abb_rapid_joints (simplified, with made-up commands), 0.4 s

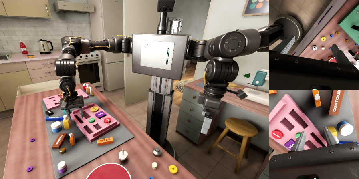R joints 94 33 -111 85 -72 5 -85, 572 -298 954, -1 0 -100, 73 -68 -1, 52. L joints 117 48 -115 121 -77 13 70, 451 330 1083, 0 0 -100, 100 0 0, 110. Torso joints 812. Base. Camera 947 266 1413, -80 -41 -43, -46 89 2
T_ROB_R: MoveAbsJ [93.9,33.2,-110.7,84.6,-71.9,5.4,-85.2], v10, fine, tool0;
T_ROB_R: g_MoveTo 52.5;
T_ROB_L: MoveAbsJ [117.1,48.1,-115.0,121.0,-77.3,13.1,70.4], v10, fine, tool0;
T_ROB_L: g_MoveTo 110.0;
Set_torso [812.1];
Set_base [0.0,0.0,0.0];

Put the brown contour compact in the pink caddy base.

T_ROB_R: MoveAbsJ [89.8,18.1,-120.4,45.8,-67.4,20.6,-90.6], v400, fine, tool0;
T_ROB_L: MoveAbsJ [117.1,48.2,-115.0,120.9,-77.3,13.2,70.3], v20, fine, tool0;
